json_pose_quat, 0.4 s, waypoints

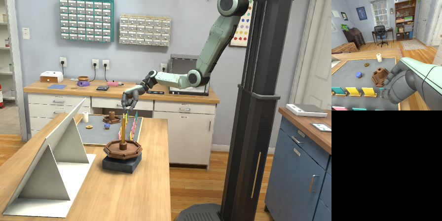R 540 -280 78, 19 63 -75, 93 -36 -7, 5, tips 20 39 149, 21 73 150, 8 52 89, -13 48 80. Base. Camera 639 1330 601, -19 -93 -31, -98 18 6
{"arm": {"position": [0.540, -0.280, 0.078], "rotation": [0.225, -0.779, -0.518, -0.273], "gripper": 0.005, "thumb": [0.020, 0.039, 0.149], "index": [0.021, 0.073, 0.150], "middle": [0.008, 0.052, 0.089], "ring": [-0.013, 0.048, 0.080]}, "base": [0.000, 0.000, 0.000]}

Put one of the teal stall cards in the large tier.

{"arm": {"position": [0.541, -0.279, 0.064], "rotation": [0.220, -0.778, -0.520, -0.276], "thumb": [0.019, 0.039, 0.149], "middle": [0.009, 0.052, 0.090]}}
